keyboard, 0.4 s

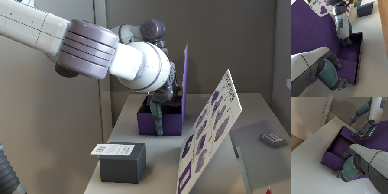R 35 522 1404, -1 100 -9, 20 9 98, 5, tips 21 44 153, 30 68 152, 6 70 153. L 48 434 1614, -11 96 26, -56 -27 79, 60, tips 27 -20 154, 30 -89 155, 5 -113 155. Base. Camera 543, -1 27 96, 100 4 0

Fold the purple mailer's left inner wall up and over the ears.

R> x5 L> d3 r1 w4 i2 e9 j1 x3 middle 0 5 0
